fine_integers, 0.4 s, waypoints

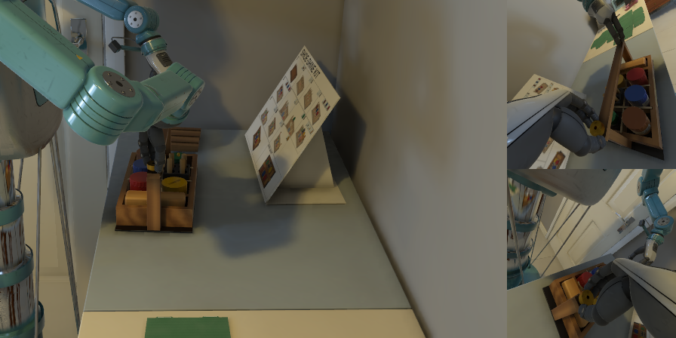R 329 13 160, 0 0 -100, -38 92 0, 24, tips 14 27 123, 24 67 125, 6 65 125. L 344 327 160, -2 1 -100, -70 71 2, 26, tips 15 -25 124, 24 -68 126, 6 -64 125. Base. Camera 390 -1411 800, 9 91 -41, 100 -8 5
32940,1302,16001,-6103,30772,-47,2409,1409,2690,12326,2352,6662,12509,570,6536,12491,34412,32668,16046,11834,-28997,-260,2577,1531,-2521,12412,2357,-6766,12560,623,-6430,12492,0,0,0

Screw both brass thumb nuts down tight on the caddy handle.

32905,1289,15973,-17861,25823,-30,2357,1376,2659,12405,2341,6603,12489,574,6472,12469,34414,32524,16119,22131,-22278,-28,2512,1521,-2537,12411,2350,-6732,12553,615,-6396,12517,7,10,1
